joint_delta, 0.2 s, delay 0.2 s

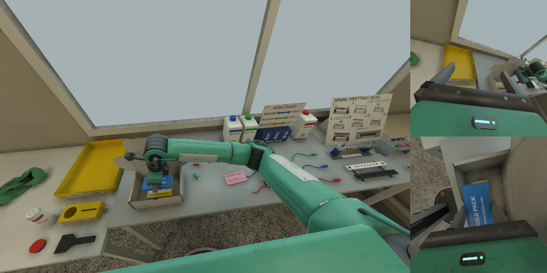R joints 62 4 -77 102 -116 91 2, 436 153 129, -1 23 -97, 100 -2 -2, 58. L joints -30 40 78 119 -72 80 -16, 339 592 352, 86 -37 -34, -27 -91 31, 110. Torso joints 748. Base. Head -8 44. Camera 135 -7 663, 71 -10 -70, -14 -99 0

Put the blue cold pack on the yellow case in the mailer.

R502491499488499495492492 B500500500
